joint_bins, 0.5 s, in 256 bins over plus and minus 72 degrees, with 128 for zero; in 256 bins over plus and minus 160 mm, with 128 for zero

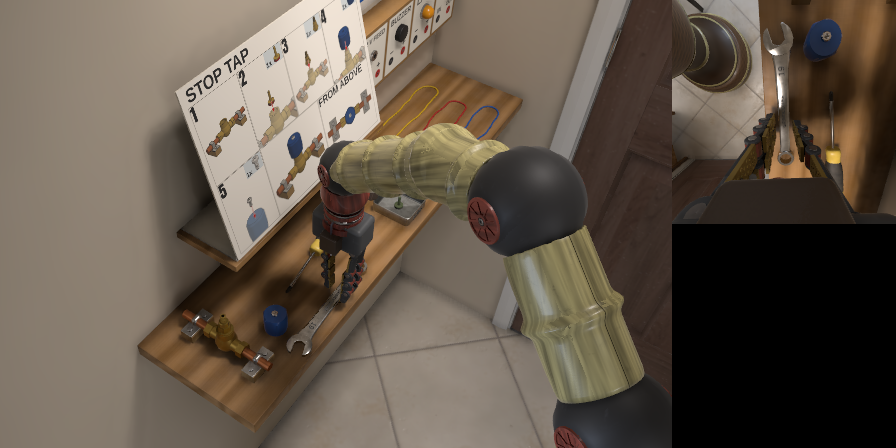R joints 40 9 34 88 1 49 -120, 464 -358 38, 1 0 -100, 98 -18 1, 27. Torso joints 119. Camera 206 371 1040, 23 -63 -74, -93 -37 3

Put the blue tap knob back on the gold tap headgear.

120 113 129 138 126 116 208 111 128
